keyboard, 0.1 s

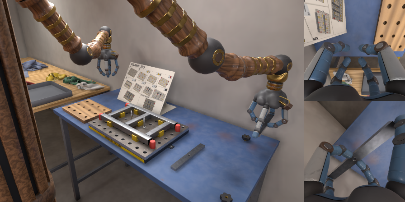R 523 465 815, 0 100 0, -74 0 67, 22, tips 0 -20 163, 131 0 169, 0 21 163, -131 0 169. L -306 396 1414, 0 100 0, 5 0 -100, 42, tips 0 31 179, 31 0 179, 0 -30 179, -31 0 179. Base. Camera 1454, 0 39 92, 100 -1 0

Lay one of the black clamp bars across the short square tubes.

R> a9 w3 x15
